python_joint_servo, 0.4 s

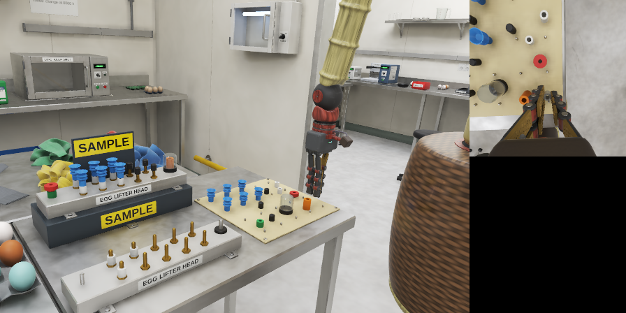R joints 3 24 47 96 0 13 -7, 485 -26 906, -1 0 -100, 6 -100 0, 12. Torso joints 411. Base. Camera -159 793 1319, 75 -59 -31, -60 -80 5
arm.servo_j([0.058, 0.423, 0.816, 1.674, 0.006, 0.229, -0.129])
arm.gripper.move(0.012)
torso.move(0.411)
base.move(0.000, 0.000, 0.000)

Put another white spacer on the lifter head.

arm.servo_j([-0.129, 0.339, 0.792, 1.734, 0.007, 0.280, 0.058])
arm.gripper.move(0.000)
